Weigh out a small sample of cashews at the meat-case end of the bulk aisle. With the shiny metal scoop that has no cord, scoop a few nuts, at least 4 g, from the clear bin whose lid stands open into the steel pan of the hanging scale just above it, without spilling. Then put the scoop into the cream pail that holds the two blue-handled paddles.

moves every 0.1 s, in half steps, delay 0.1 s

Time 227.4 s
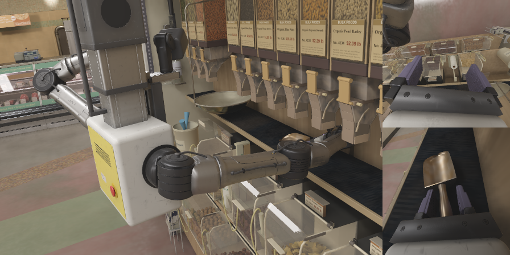C519 R612649589460542581587491548039e571621497 L428578606500600500497500600094e353561598

R497502503
R499500504
R499500504
hold
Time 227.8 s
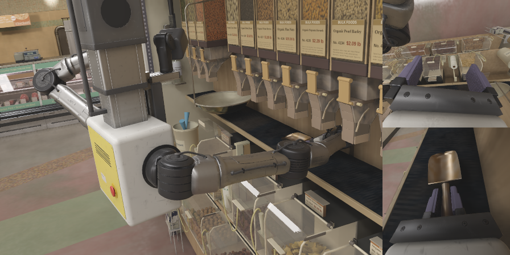C519 R612649589460542581587491548022e570621497 L428578606500600500497500600094e353561598

R499498502
R499488502507500504500
R501480496512502508500
R511482476512510508500
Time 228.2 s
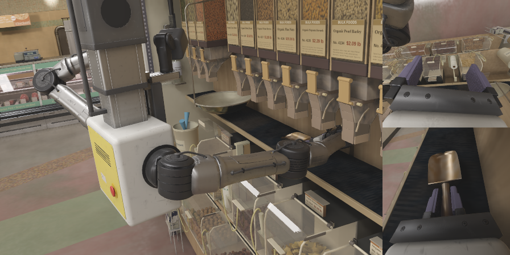C519 R612648590459540582587491548021e570621498 L428578606500600500497500600094e353561598

R517486455507520504500
R495490445504520501500
R460492449502512501500
R431494459
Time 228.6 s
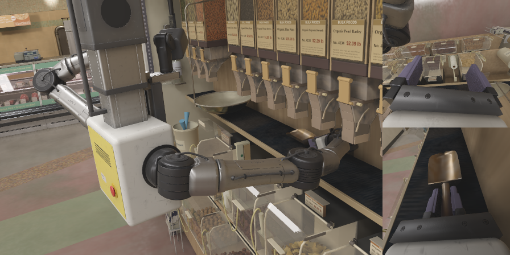C519 R613645583468535588592491538021e576623479 L428578606500600499497501600094e353561598

R418494466500502500500e509486411
R413494469e505482424
R411494468e501482432
R411494470e498484441
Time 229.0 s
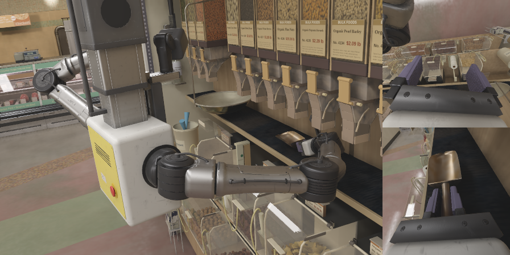C519 R597644575471535589594491534021e578620459 L428578606500600499497501600094e353561598

R411494470e496484447
R413494471e496482455
R414494467e496474457
R419494456499500502500e493464450
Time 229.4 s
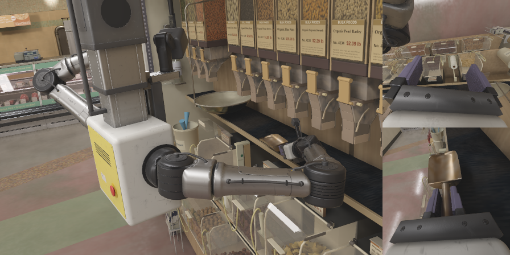C519 R579643568470534589593491534021e577616447 L428578606500600499497501600094e353561598

R428492440499504502500
R448490419499508504500
R467490403497512503500
R480492395496516505500
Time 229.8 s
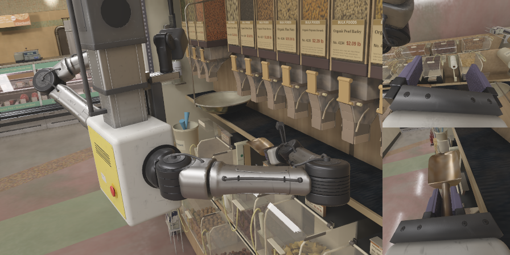C519 R564642556473535590595492531021e575608434 L428577606500600500497500600094e353561598

R485490394496516505500
R485490392496516505500
R488490390495516503500
R488492390495516503500
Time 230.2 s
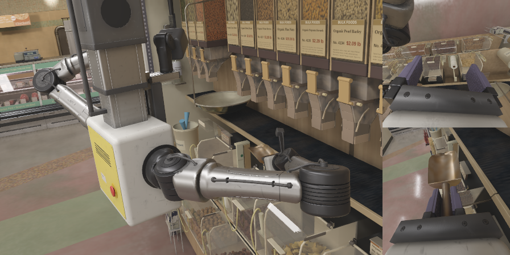C519 R560640533483536592598496520021e565601412 L428578606500600499497501600094e353561598

R486492396496514505500e409538391
R488494411496514505500e411560404
R491496429497512503500
R499496460
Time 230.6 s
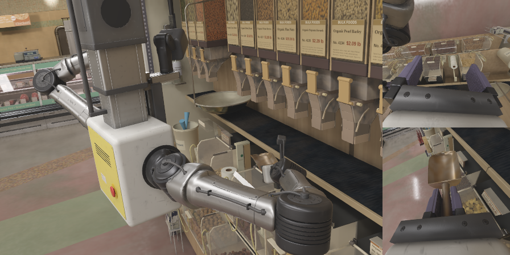C519 R557638512492538592600500509021e546607390 L428578606500600499497501600094e353561598

R502500486
hold
hold
R500498500
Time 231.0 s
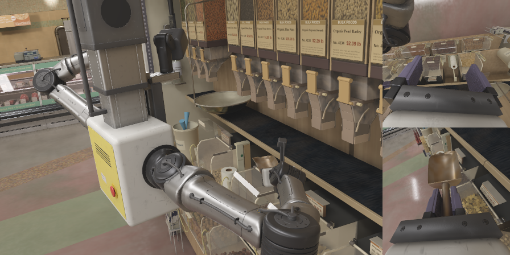C519 R556638507494539592600500507021e540611385 L428578606500600500497500600094e353561598

R500490500e500492500 L500492500e500490500
R500478500e500478500 L500478500e500478500
R500464500e500464500 L500464500e500464500
R502452501e498458499 L500452500e502456499
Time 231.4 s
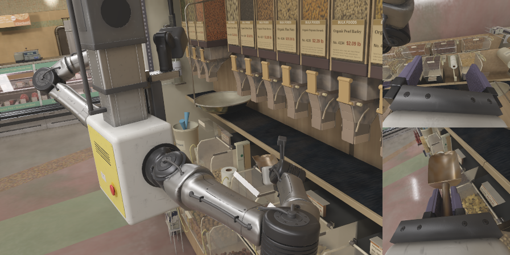C519 R556635507494539592600500507021e540609385 L428575606500600500497500600094e353559598

R500448500e498458499 L500448500e502452499
R500454500e498458499 L500454500e501456498
R500458500e500458500 L500458500e500458500
R500458500e500458500 L500458500e500458500
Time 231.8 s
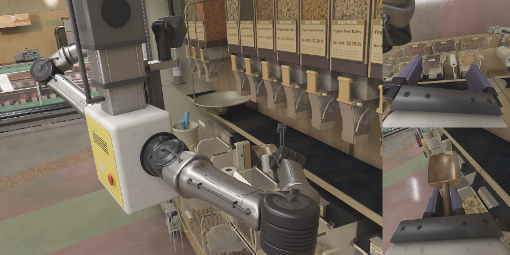C519 R556625507494539592600500506021e540600385 L428565606500600499497501600094e353549598

R500458500e500458500 L500458500e499458502
R500458500e500458500 L500460500e500458500
R500458500e500458500 L500460500e500458500
R500458500e500458500 L500458500e500458500
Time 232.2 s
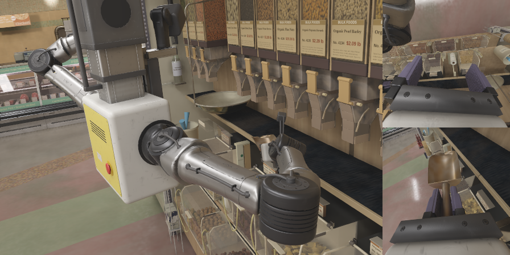C519 R556616507494539592600500506021e540591385 L428556606500600499497501600094e353540598

R500464500e500458500 L500464500e499460502
R500474500e500464500 L500476500e497468503
L500490500
hold
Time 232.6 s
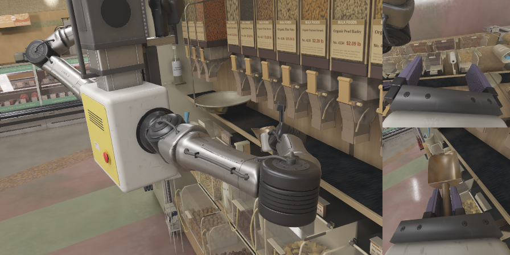C519 R556609507494539592600500507021e540582385 L428549606500600500497500600094e353532598

hold
hold
hold
hold
B501503499
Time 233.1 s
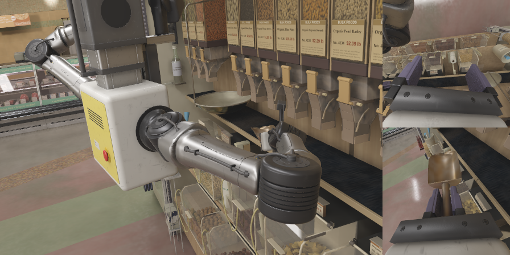C519 R556609507494539592600500507021e541582385 L428549606500600500497500600094e353532598

B502507496
B502513493
B503518491
B505524489
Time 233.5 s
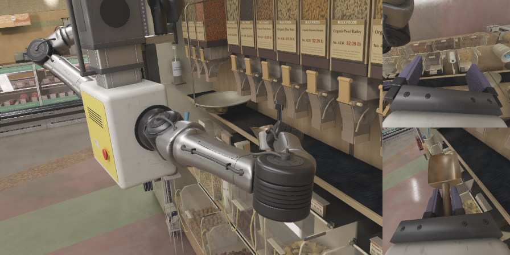C519 R555609509495539592600500505021e538582387 L428549610500600499499501600094e353532602

B506529486
B506534484
B507538481
B507542479
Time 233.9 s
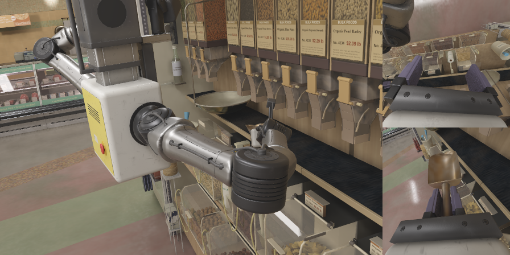C519 R551609516499539592600500501021e530582394 L428549623500600499503501600094e352532616

B507547477
B507552476
B507556474
B506560472
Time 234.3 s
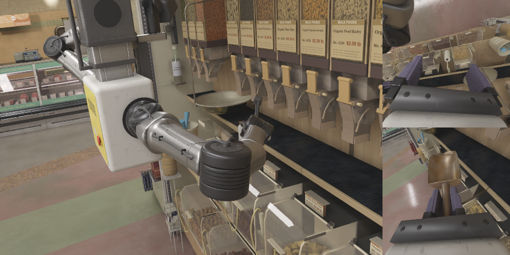C519 R543609528505539592600500494021e515582408 L429549643500600500510500600094e353532641

B504563470
B503566469
B503569468
B501572467
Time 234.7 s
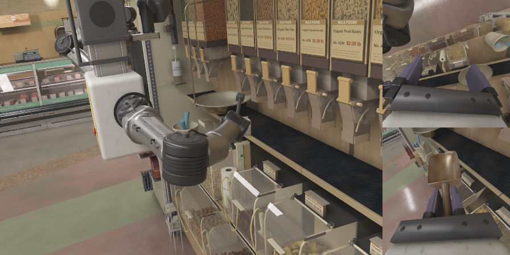C519 R533609544514539591599500485021e494582426 L429549668500600499518501598094e353532672

B498574466
B497575465
B496575465
B493576465
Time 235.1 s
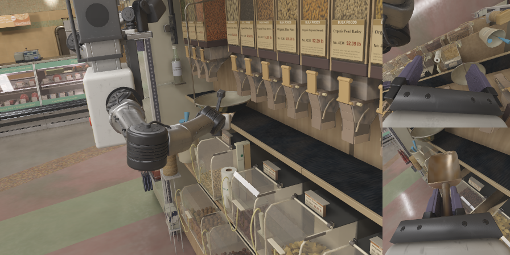C519 R520609563523539589597500475021e470582449 L429549697500600500528501596094e354532708

B491576465
B489575466
B487574466
B486572466
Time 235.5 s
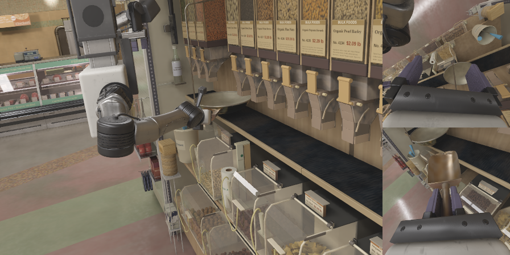C519 R505609583532539587594500466021e444582475 L428549726500600499538501593094e356532744

B485570467
B483568468
B482565469
B481562470
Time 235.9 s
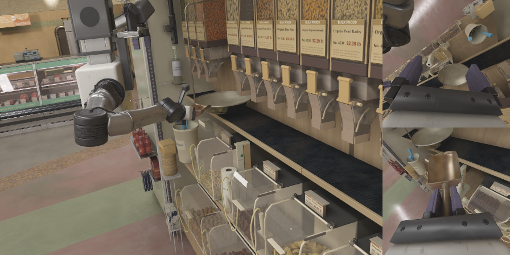C519 R490609602540539583590500457021e420582501 L428549751500600500547501588094e358532778

B481558471
B481554473
B482550475
B482546477
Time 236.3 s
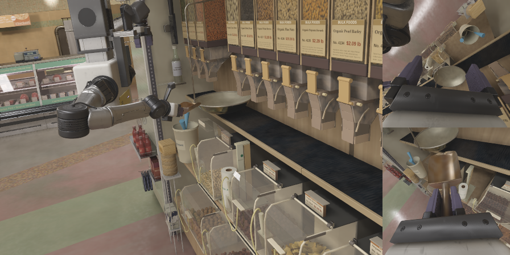C519 R477609618547539579586500449021e398582524 L427549772500600500554501584094e360532805

B483541478
B484536481
B485532483
B487527486
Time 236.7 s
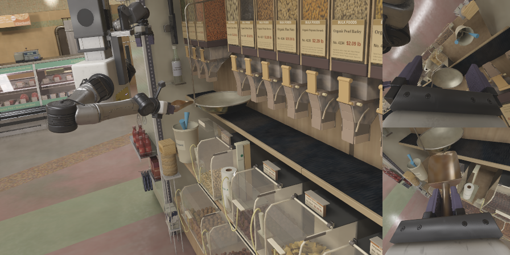C519 R467609630551539576583500444021e382582542 L427549787500600500559501581094e362532825

B489523488
B491518490
B493513493
B496508495
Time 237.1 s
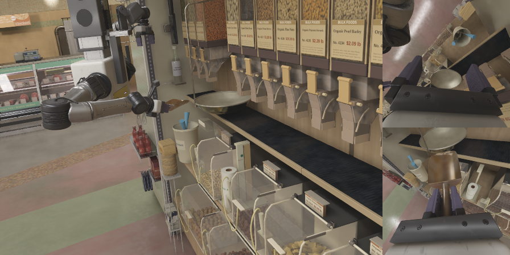C519 R461609637554539575581500441021e372582552 L426549795500600500562500579094e363532836

hold
hold
hold
R506524508498494501500
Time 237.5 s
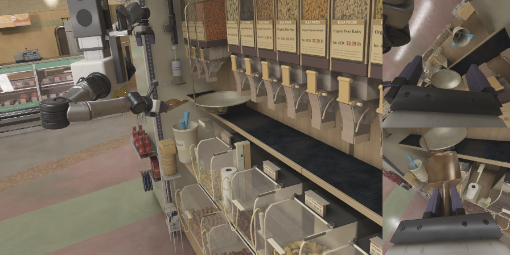C519 R461609637554539574581500441021e370582554 L427549796500600500562501578094e363532838

R513552518497490503500
R523578527495484505500
R526592532492480506500
R527600535491480508500
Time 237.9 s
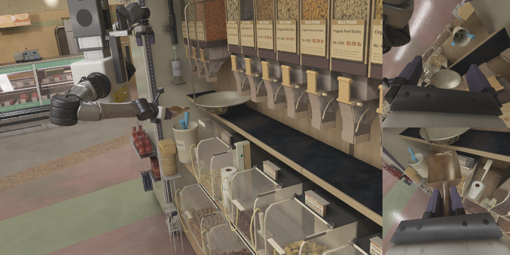C519 R464621642546543578586501448021e380579554 L427549796500600500562500578094e363532838

R525602536491482508500
R523602536490488505500
R519604537490494505500
R510604536490502507500
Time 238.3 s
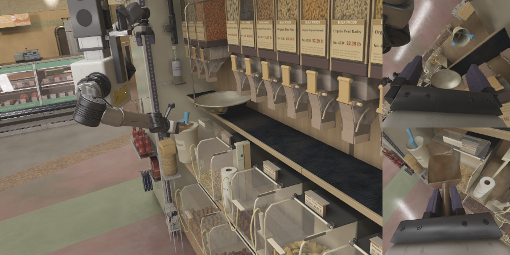C519 R469643649535550579591502458021e401583558 L427549796500600500562500578094e363532838

R505602539490510507500
R503600540490520507500e624484562
R503598540490526507500e621496572
R511592543488532507500e603528575
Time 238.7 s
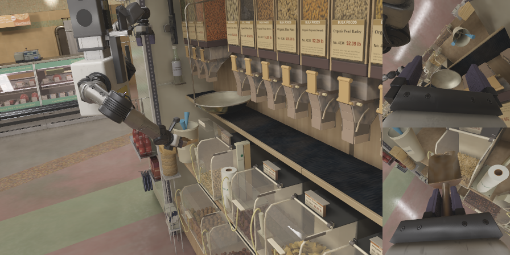C519 R471665658539558572586504449021e424584567 L427549796500600500562500578094e363532838

R519584549490534505500e580554569
R530572554490536505500e564570568
R537558559492536506500e546576563
R543554560493538509500e532586561
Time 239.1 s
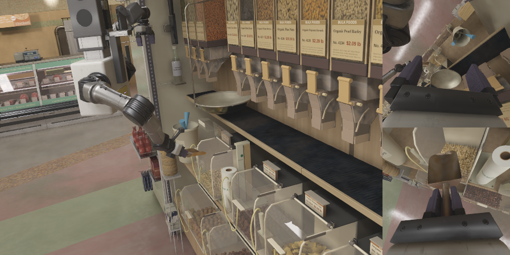C519 R476682669553565555570503429021e442594582 L427549796500600500562500578094e363532838

R543554560496538507500e527584564
R546552559496536505500e530572575
R550550558496532505500e533558582
R551544554495528511500
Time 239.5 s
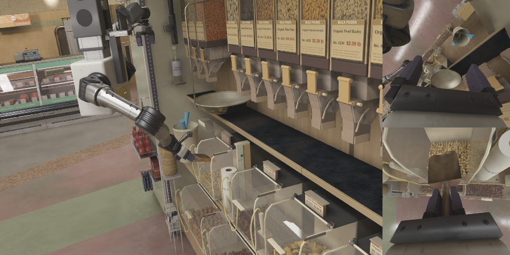C519 R485693681561570537549503413021e449610597 L427549796500600500562500578094e363532838

R551540548493524517500
R554530538489518524500
R553524532487512530500
R553524526487508530500e532484576
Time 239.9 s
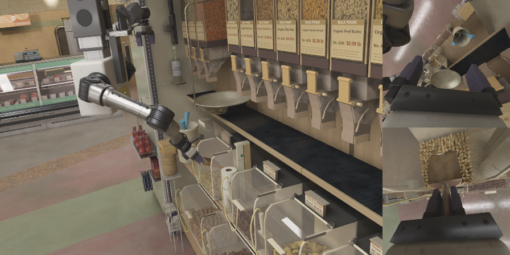C519 R496702691555580523535503406021e458614615 L426549796500600500562500578094e363532838

R546530521490504528500e515508558
R535534516495502519500e499528539
R530534511
R523536507
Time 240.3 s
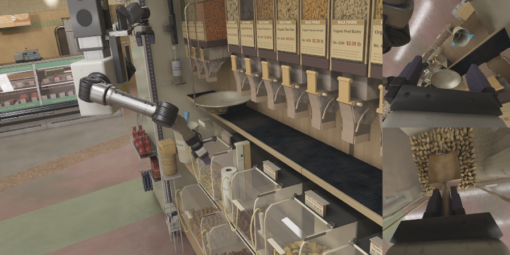C519 R505708695541590516532503405021e462614628 L427549796500600500562500578094e363532838

R523536507501500498500
R523536509501500496500
R523536509502500494500
R524534509502500492500
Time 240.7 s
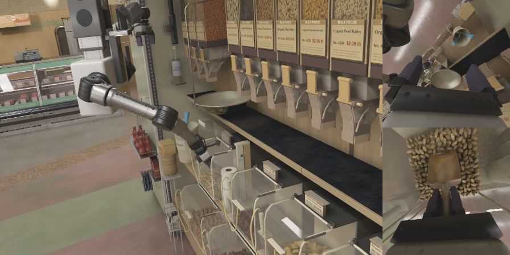C519 R509715697543589517532503405021e461620634 L427549796500600500562501578094e363532838

R527530508505500491500
R525526507505500491500
R521520506503502490500
R515502504503502490500
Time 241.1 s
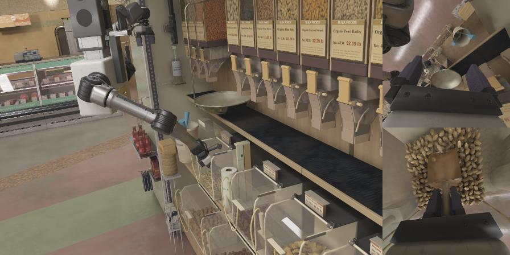C519 R513721698548586519532503405022e458626638 L426549796500600500562501578094e363532838

R510482501503500488500
R503462497505500481500
R493450496510500474500
R481448493512500466500
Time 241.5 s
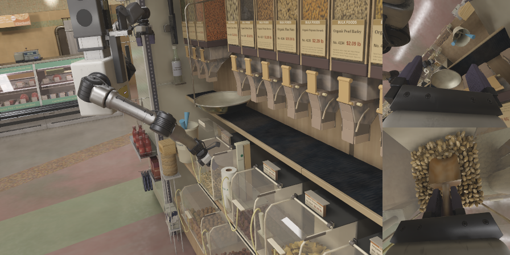C519 R513716698556580521532503405022e457627635 L427549796500600500562500578094e363532838

R477454491512500464500
R475466493515500463500
R475474493515500463500
R474482490512500464500
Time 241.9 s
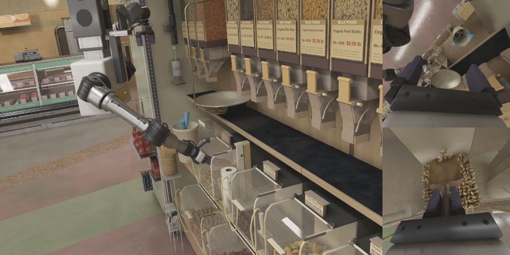C519 R509707696575561528533503406021e450633622 L427549796500600500562501578094e363532838

R474486490512500464500
R475494493513500462500
R473500492513500462500
R473504492512500464500
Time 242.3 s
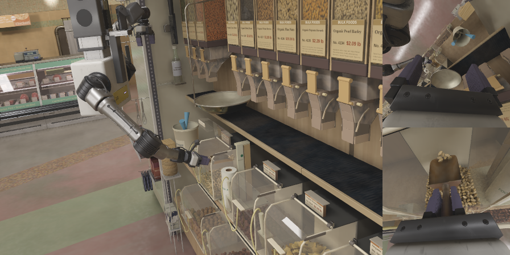C519 R503705694587536532533503406021e439643616 L427549796500600500562501578094e363532838

R474506490512500464500
R470510487512500464500
R466514488512500464500
R469516491512500464500e479528529
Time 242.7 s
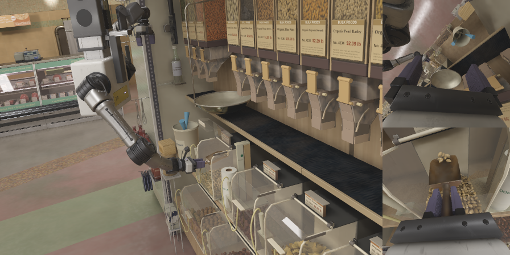C519 R497707692594510534534503406021e430651617 L427549796500600500562500578094e363532838

R476514495513500462500
R492510500513500462500
R500508500512500466500
R504506501508500471500
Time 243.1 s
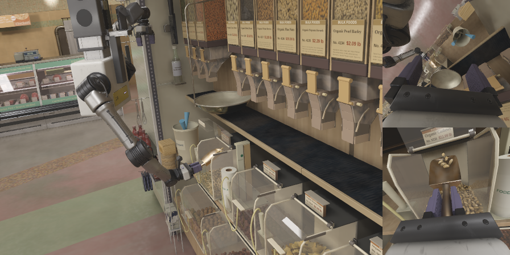C519 R493710691592481534535503406021e426657625 L426549796500600500562501578094e363532838

R504504501507500477500
R501502502504500487500
hold
hold
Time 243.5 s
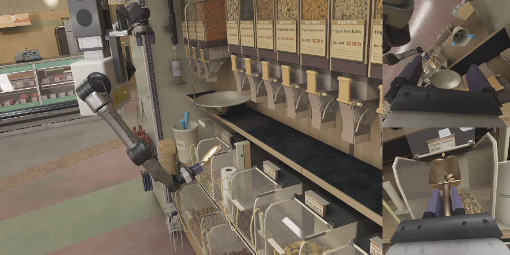C519 R494711691589467533535502406021e425660636 L427549796500600500562500578094e363532838

hold
hold
hold
hold
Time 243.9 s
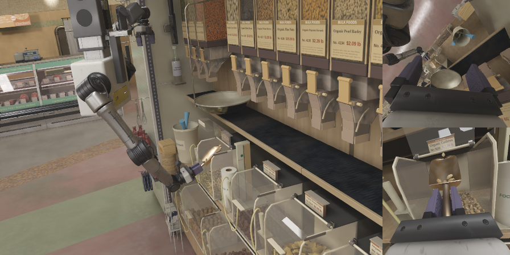C519 R494711691589468533535502406021e425660636 L427549796500600500562500578094e363532838

R502496499498500508500
R502492499493500517500
R503488497490502526500
R504486501487502532500
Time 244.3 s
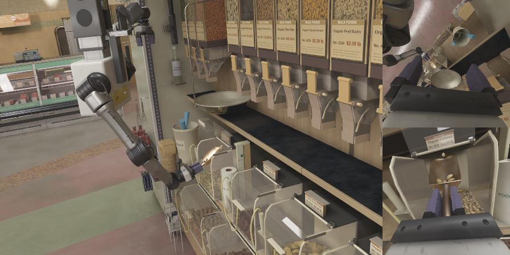C519 R494710691591477533535502406021e425659631 L427549796500600500562501578094e363532838

R518480509486500535500
R537476515488500536500e527468464
R552474521488500534500e538466482
R557474527488500534500
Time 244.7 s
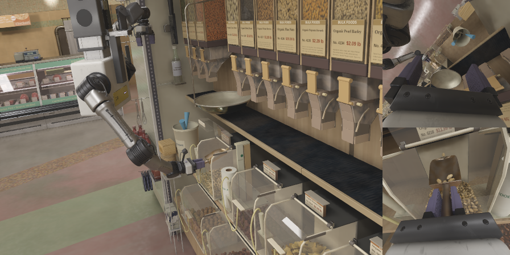C519 R499706693594504533533502406021e429654620 L427549796500600500562501578094e363532838

R557478527490498528500
R554482524494498521500
R543492516
R532496511
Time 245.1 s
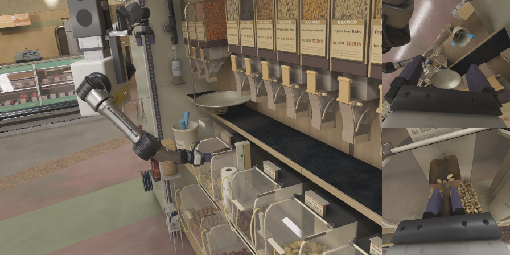C519 R511701698591524533534502406021e437647621 L427549796500600500562500578094e363532838

R521500506500502500500
R515498506
R512498503
R513498504
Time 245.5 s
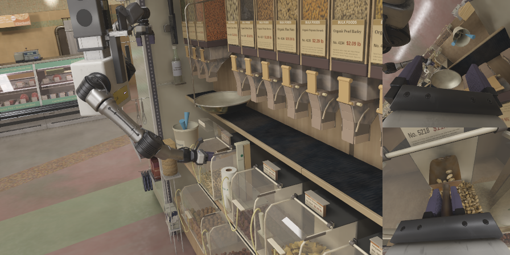C519 R514702700591525533533502406021e439647624 L426549796500600500562501578094e363532838

hold
R512498503
R499498498
R482498491501500498500
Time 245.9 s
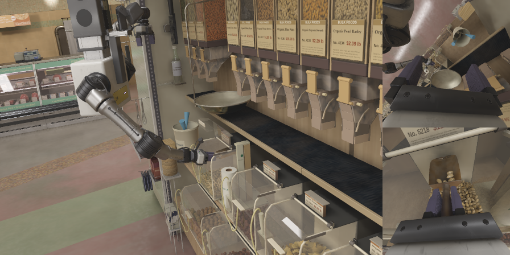C519 R514702700591525533533502406021e439647624 L426549796500600500562501578094e363532838

R457504482503500490500
R440514477505500483500
R438518476509500476500e461526485
R442520477511500470500e464526496
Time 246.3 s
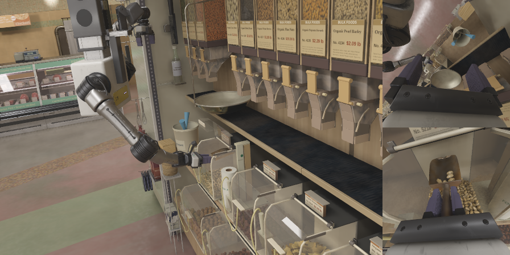C519 R505703696593516533533502406021e434649620 L426549796500600500562501578094e363532838

R445522476511500468500
R448522477512500466500
R465516486512500466500
R483512495512500466500
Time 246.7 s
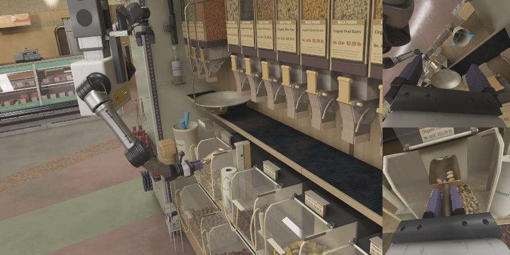C519 R494708691594491533534501406021e426655620 L427549796500600500562501578094e363532838

R496508499511500468500
R500506500511500468500
R502506501510500474500
R503504503508500479500
